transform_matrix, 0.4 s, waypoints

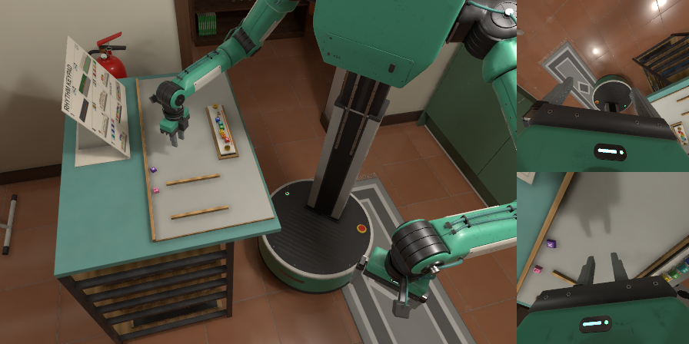R 338 -533 79, 0 0 -100, -100 -5 0, 31. L 630 245 303, 0 1 -100, 0 -100 -1, 110. Base. Camera 1039 115 1063, -57 -26 -78, -48 87 6
right matrix: 0.053 -0.999 -0.005 0.338 -0.999 -0.053 -0.001 -0.533 0.001 0.005 -1.000 0.079; gripper: 0.031
left matrix: 1.000 -0.002 -0.002 0.630 -0.002 -1.000 0.005 0.245 -0.002 -0.005 -1.000 0.303; gripper: 0.110
base: 0.000 0.000 0.000

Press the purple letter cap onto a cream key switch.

right matrix: 0.472 -0.882 0.001 0.440 -0.882 -0.472 0.004 -0.557 -0.002 -0.003 -1.000 0.071
left matrix: 1.000 -0.002 -0.003 0.630 -0.002 -1.000 0.004 0.245 -0.003 -0.004 -1.000 0.303
